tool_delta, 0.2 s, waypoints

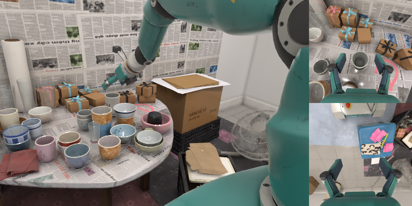R 564 137 238, 0 100 0, -59 0 80, 96. L -154 272 831, -56 64 52, 67 -2 75, 78. Camera 803, 2 38 92, 100 -5 0

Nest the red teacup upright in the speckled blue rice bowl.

R500500500500500500500 L507481481507495482500
